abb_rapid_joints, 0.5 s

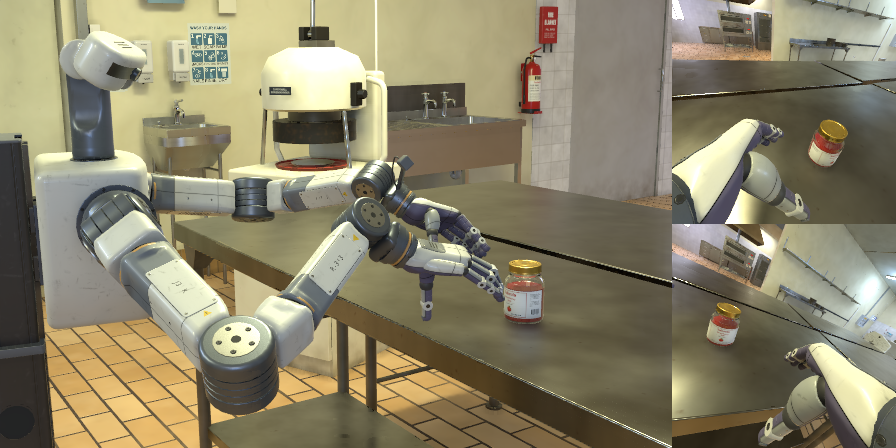R joints 35 63 -23 121 36 -72 60, 583 -345 94, 39 10 -92, 89 -30 35, 96, tips 15 -12 123, 21 106 124, 4 106 125, -13 107 122, -28 104 102. L joints 79 14 -72 74 -131 53 -94, 715 -91 107, 13 -65 -74, -99 -15 -5, 96, tips 15 12 123, 21 -106 124, 4 -106 125, -13 -107 122, -28 -104 102. Torso joints 628. Base. Camera -45 -1526 497, 33 92 -20, 94 -34 -2
T_ROB_R: MoveAbsJ [35.0,63.4,-22.7,120.5,36.2,-71.8,60.0], vmax, fine, tool0;
T_ROB_R: g_MoveTo 96.0;
T_ROB_R: Set_thumb [14.9,-12.1,123.0];
T_ROB_R: Set_index [21.1,105.7,124.2];
T_ROB_R: Set_middle [3.9,106.3,125.3];
T_ROB_R: Set_ring [-12.5,106.7,121.6];
T_ROB_R: Set_little [-28.2,104.4,102.2];
T_ROB_L: MoveAbsJ [79.4,13.5,-71.5,74.3,-131.3,52.8,-93.6], vmax, fine, tool0;
T_ROB_L: g_MoveTo 96.0;
T_ROB_L: Set_thumb [15.1,12.0,123.1];
T_ROB_L: Set_index [21.1,-105.7,124.2];
T_ROB_L: Set_middle [4.0,-106.2,125.3];
T_ROB_L: Set_ring [-12.5,-106.9,121.5];
T_ROB_L: Set_little [-28.1,-104.4,102.2];
Set_torso [628.2];
Set_base [0.0,0.0,0.0];

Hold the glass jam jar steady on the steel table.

T_ROB_R: MoveAbsJ [65.1,35.9,-40.3,91.9,26.8,-94.6,57.9], vmax, fine, tool0;
T_ROB_R: Set_thumb [14.9,-12.0,123.1];
T_ROB_R: Set_index [21.1,105.6,124.2];
T_ROB_R: Set_ring [-12.6,106.7,121.6];
T_ROB_L: MoveAbsJ [71.1,10.1,-67.4,66.4,-138.3,35.5,-86.0], vmax, fine, tool0;
Set_torso [630.1];
Set_base [-0.1,0.0,0.0];
